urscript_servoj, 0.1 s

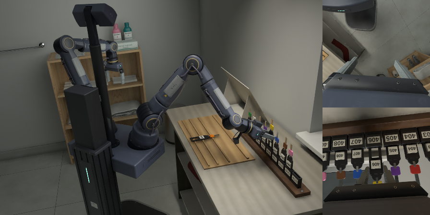R joints 37 28 -47 104 129 42 -136, 308 -724 146, 61 -62 -49, 72 70 0, 39. L joints -2 0 2 107 -21 75 10, 357 266 272, 0 0 -100, 0 100 0, 110. Torso joints 505. Base. Camera -1050 -1055 955, 74 52 -43, 54 -84 -8
servoj([0.6452, 0.4912, -0.8169, 1.8218, 2.2428, 0.7412, -2.3807]) # right
rq_move(164) # right
servoj([-0.0264, -0.0041, 0.0434, 1.8721, -0.3602, 1.3167, 0.1691]) # left
rq_move(0) # left
set_torso([0.505])
set_base([0.000, 0.000, 0.0000])

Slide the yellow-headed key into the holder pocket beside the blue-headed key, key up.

servoj([0.6667, 0.5506, -0.8110, 1.8210, 2.2983, 0.7877, -2.4144]) # right
rq_move(187) # right
set_base([0.000, 0.000, 0.0001])
